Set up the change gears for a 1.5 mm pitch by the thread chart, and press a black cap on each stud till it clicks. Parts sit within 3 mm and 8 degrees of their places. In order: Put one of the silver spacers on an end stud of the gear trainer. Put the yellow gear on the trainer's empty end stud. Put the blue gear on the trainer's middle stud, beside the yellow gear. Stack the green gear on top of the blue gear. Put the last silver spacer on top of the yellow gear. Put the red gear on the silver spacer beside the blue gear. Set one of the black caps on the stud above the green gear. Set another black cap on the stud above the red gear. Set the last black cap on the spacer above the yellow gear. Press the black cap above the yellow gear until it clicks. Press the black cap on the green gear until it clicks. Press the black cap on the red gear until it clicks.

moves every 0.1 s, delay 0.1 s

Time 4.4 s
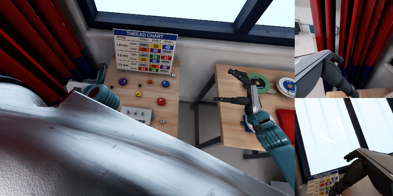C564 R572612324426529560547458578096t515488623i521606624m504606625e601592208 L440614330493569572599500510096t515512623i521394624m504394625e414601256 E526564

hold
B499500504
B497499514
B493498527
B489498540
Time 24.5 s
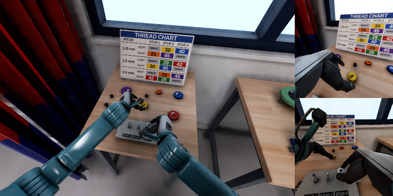C550 R502628327446576537557500582009t516529624i515561626m507544566e570611245 L489629359557575533551500414041t515492624i515415625m506456574e427602266 E496550

R500506500
R500505500
R500505500
R500506500
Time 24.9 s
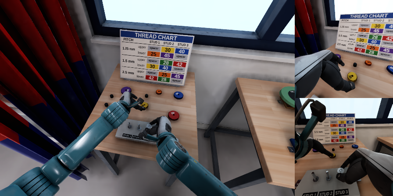C550 R502630327446576537557500582009t516529624i515561626m507544566e570611245 L489629359557575533551500414041t515492624i515415625m506456574e427602266 E496550

R500506500
R500505500
R500505500
R500506500
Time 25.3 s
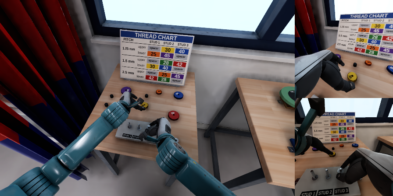C550 R502632327446576537557500582009t516529624i515561626m507544566e570611244 L489629359557575533551500414041t515492624i515415625m506456574e427602266 E496550

R500506500
R500505500
R500505500
R500505500
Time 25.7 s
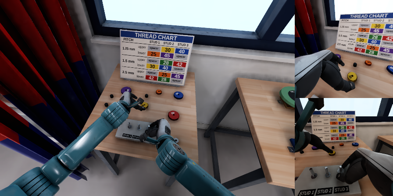C550 R502634327446575537557500582009t516529624i515561626m507544566e570611243 L489629359557575533551500414041t515492624i515415625m506456574e427602266 E496550

hold
hold
L504510505t500498500i501502500
R500500500t500502499i500498499 L508519509t500497500i501503500
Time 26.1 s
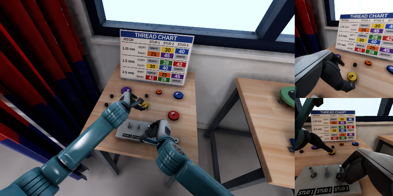C550 R502635327446575537557500582009t516529624i515561626m507544566e570611243 L490630359557575533551500414041t515492624i515415625m506456574e428602266 E496550

R500499500t500499500i500501500 L510521510t500492500i501508500m500500498
R500497500t500499500e502500503 L509518508t500496500i500505500m499500500
R500491500t500498500i500502500e502499505 L508514506t500497500i500505500m500500501
R501483501t500498500i500502500 L507511505t500497500i500505500m500500501
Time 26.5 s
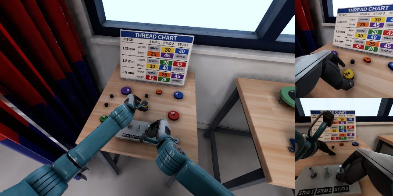C550 R502633327446576537557500582011t516527624i515562626m507544566e571611244 L494638363557575533551500414032t515486624i516422625m506456574e433602268 E496550

R504475504t500496500i500504500 L504506503t500497500
R509473509500501500500t500498500i500505500m500499503 Lt500496500i500504500
R520484521500504500500t500493500i500509500m500498504 L500501500t499496500i499504500
R530498533500506500500t500489500i500513500m500499504e512496517 Lt499496500i499504500
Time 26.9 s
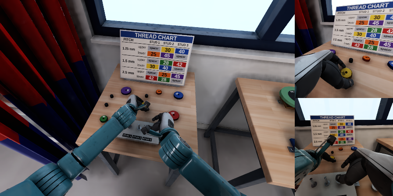C550 R508624334447576539560500580020t516521624i516570626m507543570e571610248 L495640364557575533551500414025t516482625i515428625m506456574e435602269 E496550

R536506539500506500500t500484500i500516500m500499503e516494519 Lt499495500i499504500
R538507540500506500500t500483500i500517500m500501504e515494518 Lt499495500i500505500
R538507539500507500500t500487500i500513500e512494517 Lt499498500i500503500
R538507539500507500500t500493500e511493517 Lt500492498i501509498m500500498
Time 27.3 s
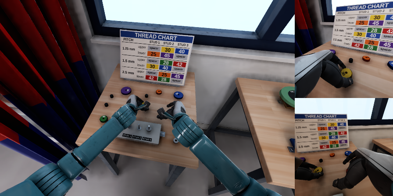C550 R523627349451576543566500575046t515504624i515588626m507543574e577608256 L495639364557575533551500414023t516480625i515429626m506457574e435602268 E496550

R537507540500506500500e509492518 Lt500486497i502514496m500500497
R537507540500506500500e507492519 Lt500484497i502516496m500500497
R536507538501507500500e506492519 Lt500490498i501509498m500500497
R533507535501506500500 Lt500488498i501511498m500500497
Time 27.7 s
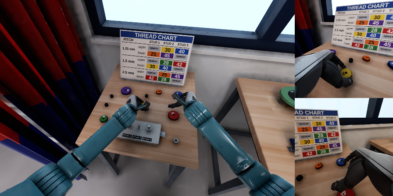C550 R540630368455575548574500568051t515502624i515591626m507544574e581604264 L495640364557575533551500414021t516479624i515431625m506456570e435602268 E496550

R526505527500505500500 Lt500486497i502512497m500500497
R518503518 Lt500485497i502514497m500500497
R508502509 Lm500500497
R503501503500501499500 Lm500500497
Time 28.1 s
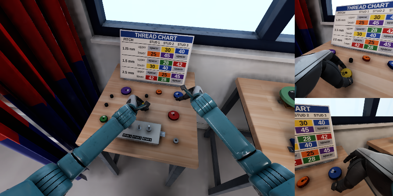C550 R547631374457575550576501565051t515502624i515591626m507544574e581602269 L495640364557575533551500414021t516479624i516431625m506456567e435602268 E496550

R500500500 Lm500500497
hold
Lm500499498
hold
R499500500
hold
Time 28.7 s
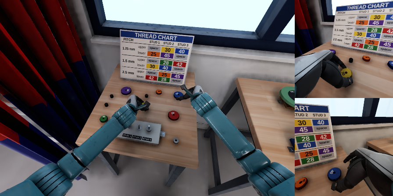C550 R547631374458576550576500565051t515502624i515591626m507544574e581602269 L495640364557575533551500414021t516479624i516431625m506455563e435602268 E496550

hold
R500499500
hold
R500500500
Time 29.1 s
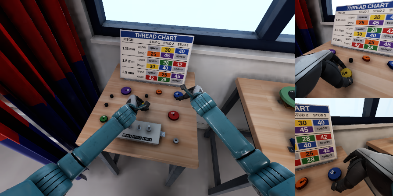C550 R547631374458576550576500565051t515502624i515591626m507544574e581602269 L495640364557575533551500414021t516479624i516431625m506455563e435602268 E496550

L497495498
L492485496
L487474489500501500500t501490498i501510497
L483468478t501495499i500506499e472502489
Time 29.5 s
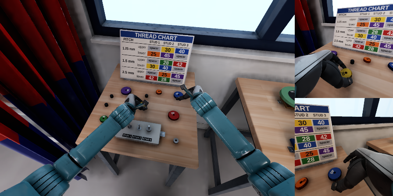C550 R547631374458576550576500565051t515502624i515591626m507544574e581602269 L491632360557576533550500414022t515479624i516430625m506455563e431602267 E496550

L481470467t501494499e469504481
L481477457t502491498i501508498e471506473
L483483453t501489498i501510497e473506468
L483488453t501488498i501512497e475504467
